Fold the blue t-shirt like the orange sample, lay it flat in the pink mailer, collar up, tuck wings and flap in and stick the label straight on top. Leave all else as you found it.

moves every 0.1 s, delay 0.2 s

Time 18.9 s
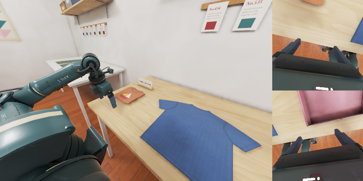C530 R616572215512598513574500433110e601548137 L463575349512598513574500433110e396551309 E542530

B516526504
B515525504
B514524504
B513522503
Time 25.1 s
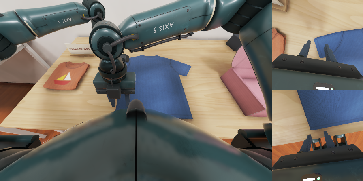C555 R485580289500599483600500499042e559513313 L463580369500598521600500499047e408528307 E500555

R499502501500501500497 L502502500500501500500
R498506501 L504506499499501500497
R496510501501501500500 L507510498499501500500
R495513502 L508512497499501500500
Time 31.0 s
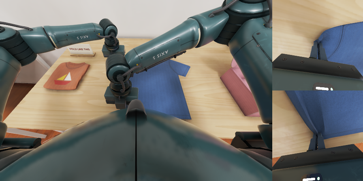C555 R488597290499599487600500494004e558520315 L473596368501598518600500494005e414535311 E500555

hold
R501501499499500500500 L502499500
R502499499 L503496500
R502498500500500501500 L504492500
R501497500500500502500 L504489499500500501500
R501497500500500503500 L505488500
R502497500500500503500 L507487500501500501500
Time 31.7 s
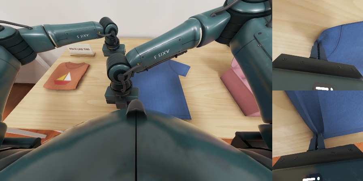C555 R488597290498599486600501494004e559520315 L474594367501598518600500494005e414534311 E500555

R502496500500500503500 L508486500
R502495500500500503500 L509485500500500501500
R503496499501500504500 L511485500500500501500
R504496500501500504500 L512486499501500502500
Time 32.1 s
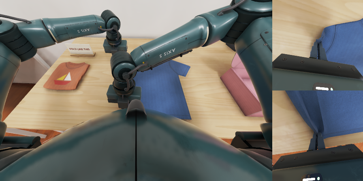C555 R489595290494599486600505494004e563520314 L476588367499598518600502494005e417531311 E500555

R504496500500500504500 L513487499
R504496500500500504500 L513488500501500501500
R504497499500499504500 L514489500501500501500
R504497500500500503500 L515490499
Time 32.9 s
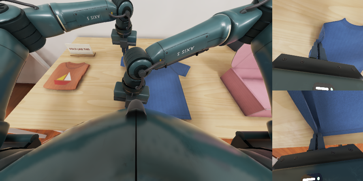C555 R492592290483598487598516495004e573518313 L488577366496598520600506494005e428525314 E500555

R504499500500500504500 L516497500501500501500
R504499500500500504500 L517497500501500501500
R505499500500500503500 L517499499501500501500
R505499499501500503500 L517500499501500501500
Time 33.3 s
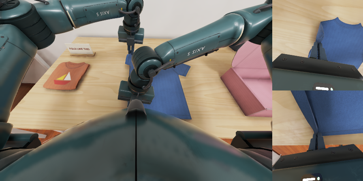C555 R494591290477596487597523495004e579519311 L495575366493598521600508494005e435524315 E500555

R505500499501500504500 L517501499501500502500
R505500500500500504500 L517502499
R505501500500500504500 L517504499500500501500
R504501500500500504500 L516506499500500501500
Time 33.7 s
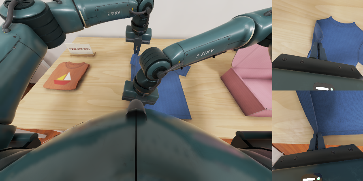C555 R496590290472595488596528495004e584520310 L503574366491597522599510495005e443523315 E500555

R504501500500500503500 L515506499501501501500
R504502500500500503500 L515507499501501501500
R504502500500500504500 L514509499501500501500
R504502499500500504500 L514510500501500502500
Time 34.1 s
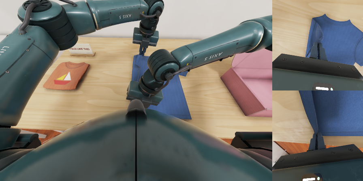C555 R498590290467593488594533495004e589522308 L510576365490597523599512494005e450524315 E500555

R504502499500500504500 L513510500
R503502500501500504500 L512511499501500501500
R503503500501500504500 L511512499501500501500
R503503500500500504500 L510513499
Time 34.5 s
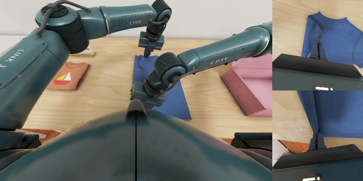C555 R500591289461591488592539495004e594524306 L516581365488596524599514494005e458527314 E500555

R502503500500500503500 L509513500500500501500
R502503500500500503500 L507512500501500502500
R502502500 L505510499
R501502500500500502500 L504509500
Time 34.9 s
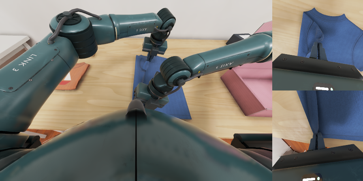C555 R501593289456589489590544495004e598527304 L520586365486596524599516494005e463530313 E500555

R500502500 L503507500
R501502500500500501500 L502506500
R500501500500500501500
L500501500
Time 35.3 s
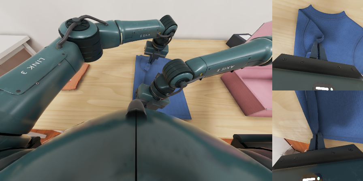C555 R502594289454588489589546495004e601529303 L523590364485596525598517494005e466532313 E500555

hold
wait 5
L500500500500500501500
hold
hold
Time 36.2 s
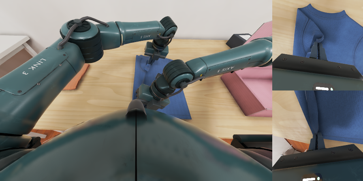C555 R502594289453587489588547495004e601529303 L523591364485596525598517494005e466532313 E500555

hold
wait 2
L502500500500500501500
R501500500500500501500 L505501500501500502500
L507501499502500504500
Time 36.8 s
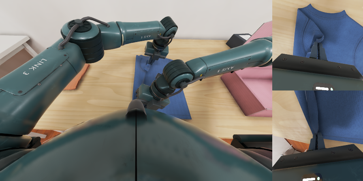C555 R502594289453587489588547495004e601529303 L523591365484596525598518494005e467533313 E500555

R501500500500500502500 L509501499502501506500
R501500500 L510500500502501506500e522512491
R502501500500500501508e502500498 L507501499502500506500e518520492
R502501500500500501500 L502502499e511515496
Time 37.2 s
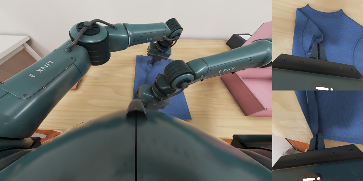C555 R502594289451587489587548495004e602530302 L526591364479594527597524494005e473533310 E500555

R502501500
R501500500500500501500 L500500500
hold
hold
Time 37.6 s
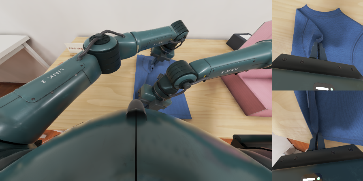C555 R503593289450586489587550495005e604530301 L527591364474592529596529495005e478538308 E500555

hold
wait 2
R501501499500500500510 L500500500500500500504
R501501499500500500507 L500500500500500499508
R502501500 L501500500500500498500
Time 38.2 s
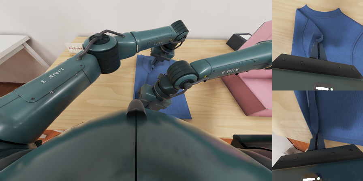C555 R503593289450586489586550495005e604530301 L527591364474592529596529495005e478538308 E500555

R502501500500500500504 L502501500499500498506
R503501500 L502501500499500498500
R504501500500500500507 L503500500500500497505
R505502499 L503500500
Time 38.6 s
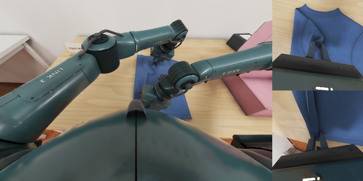C555 R504594289449586489586550495016e605530300 L528591364476593528596526494018e477538308 E500555

R506503499500500499505 L504501500500500498505
R506503499 L505501500500500497500
R506504500500500499503 L504500500500500497500
R508504499 L506500500500500496500
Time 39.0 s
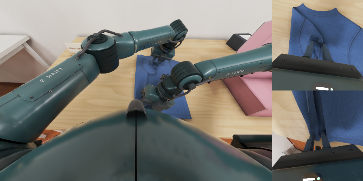C555 R506593289449586489586550495025e607530299 L530592364480594528597522495029e477539309 E500555

R510505499499500499503 L509500500500500495505
R511505499 L510500500500500494500
R512505499499500499503 L511500500501501494500
R512505499 L511500500501501494500
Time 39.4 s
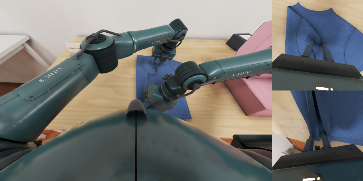C555 R509593289449586489586551496026e610530296 L533591364486595528599516495034e476539309 E500555

R512505499499500499504e509499491 L509500500500500495504
R510505499499500497500 L505499500500500496500
R509504499499500495504 L503498500500500496500
R508501499499500493500 L501495500
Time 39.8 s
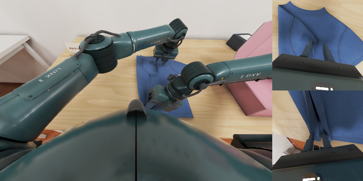C555 R513594289449586489586550495028e614531292 L537591364494596529600508494038e475539310 E500555

R507496499499500491504 L501491499499500498503
R506490499500500491500 L501487498499500498500
R505484500500500491500 L500485498499500498500
R505481500499500491500 L501484498
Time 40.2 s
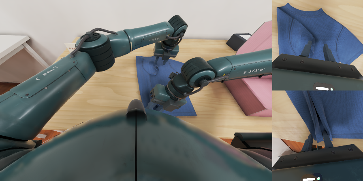C555 R516592288459590488591541495034e613527292 L537588363498596528600503494041e473539310 E500555

R504480500499500492500 L501482498499500499503
R503483499500500494500 L501484498499500498500
R502487500500500495503 L500489499
R501493500 L500494500
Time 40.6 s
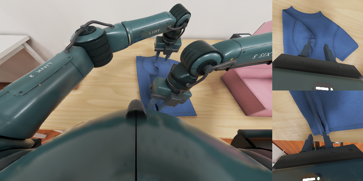C555 R518584288470595488595529495034e609520294 L538581362501596527600501494044e472535311 E500555

hold
hold
hold
hold
hold
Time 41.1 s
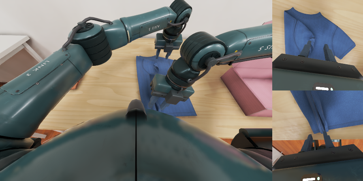C555 R518581288473596488596526495037e608517295 L538579362501596527600500494044e471533311 E500555

R500500500500500499500 L496500499
R501500499500499498504 L492499497
R501501498500499497500 L487498496499500500500
R501502498500499496507 L484497494498500500497
R501502498500499494500 L480497493498499500500
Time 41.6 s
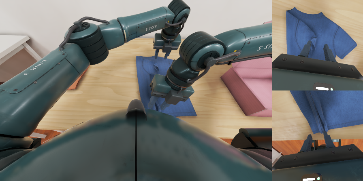C555 R519581288475596487597524495041e607517295 L535578361501596527600500494044e469534312 E500555

R502503497500499494505 L477496492497500500500
R502504497500499494500 L476496492497500500500
R502504497500498494505 L476496492498500500500e475504505
R501505498500498494500 L476496492498500500500
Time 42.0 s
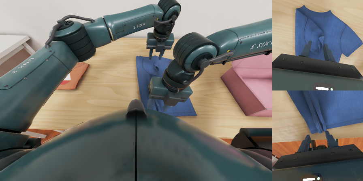C555 R519583287484598487599516497051e603515298 L526577358501597524600500494041e458534315 E500555

R502507498500499494505 L476497493497500501497
R502507498499499493500 L477497492497500501500
R502506499500499494505 L477496492497500500500
R501507499500498494500 L476496492
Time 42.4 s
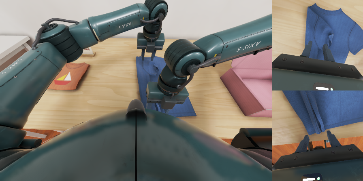C555 R520586286493599487600507499061e598513301 L515576355501598520600500494038e447536316 E500555

R502509499500498494500 L476496492498500500500
R501511500 L476496492497500500500
R500513501500500499500 L477496492497500500497
R500515500 L479496493498500501500
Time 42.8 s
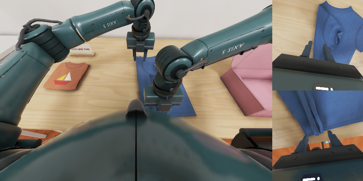C555 R521590285502599486600498502066e591513305 L505574351501598517600500494038e436536316 E500555

R500515500e496505503 L482497494498500501500
R500512500 L486497495
R500508500 L491498497499500500500e491496498
R500504500 L495499499e495495499
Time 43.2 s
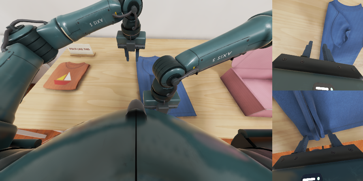C555 R521596285503599486600497502066e589515307 L496572348501599514600500494035e428536315 E500555

Le499498500
R500503500
hold
R500503500500500499505
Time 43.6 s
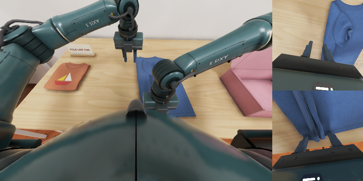C555 R521598285502599487600498502066e589517307 L494573348501599514600500494035e425536314 E500555

R499503500
R498503500500500499510
R497503500
R497503500499500499506
R497503500
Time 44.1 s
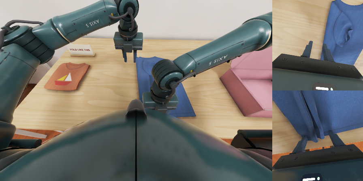C555 R520598286502599487600498502076e589517307 L494573348501599514600500494035e425536314 E500555

R497503500500500499506
R497503500
R497503500500500499506 L500500500
R497503500
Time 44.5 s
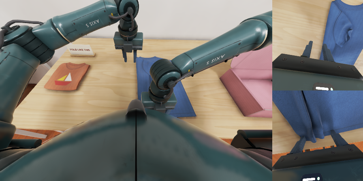C555 R519598286502599487600498502087e587517308 L494573348501599514600500494035e425536314 E500555

R498503500499500499506
R498503500
R497503500
hold
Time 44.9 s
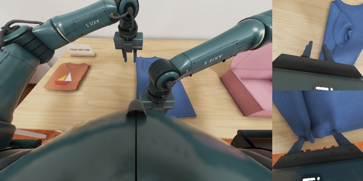C555 R518598286502599487600499501097e586517308 L494573348501599514600500494035e425536314 E500555

hold
hold
R501496500 L501500499499499500500
R501487501500500498497 L501500497
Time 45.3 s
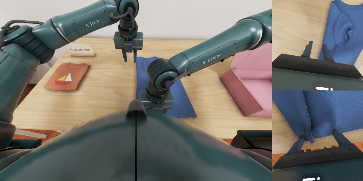C555 R517598286501599486600499501097e586517309 L494573348501599514600500494035e425536314 E500555

R501479504 L502500494499499500500
R502474507501500500491 L502500492499499500500
R507475509 L503500491499499500500
R512478511502500501493 L503500491499499500500
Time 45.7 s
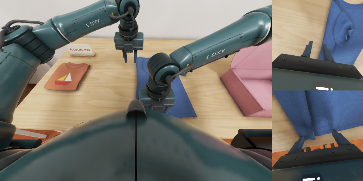C555 R517593287503599486600497501094e586514307 L495573346500599513600500495035e425536314 E500555

R517481514503501501500 L503500492498499500500
R522483516503501500493 L503500492498499500500
R527486519503500500500 L504500492499498500500
R530489520503500501496 L503500492499498500500
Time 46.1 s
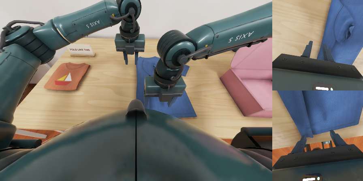C555 R522583292501599490600499501081e595510302 L496573342500599511600500497035e426536314 E500555

R527493517503501501500e527503478 L502500494e499488499
R521497513e518502484 L501501496499500500500e498487499
R511499507 L500500498
R503500502
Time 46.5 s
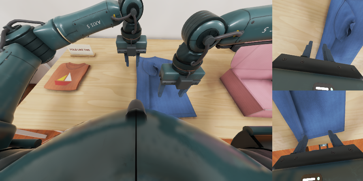C555 R534577300500600494600500500070e608511292 L497573339500600509600500499035e426534314 E500555

hold
hold
B500498500
B500491500
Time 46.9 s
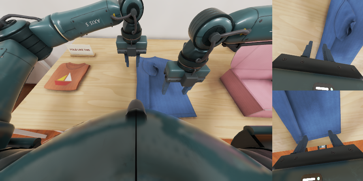C555 R537577302500600494600500500070e611512290 L497573339500600509600500499035e426533314 E500555

B499482500
B499476500
B500474500
B500476500
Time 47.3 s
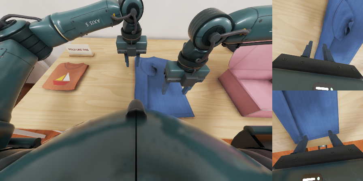C555 R537577302500600494600500500070e611512290 L497573339500600509600500499035e426533314 E500555

B500481500
L500500499 B499490500
hold
L499500500
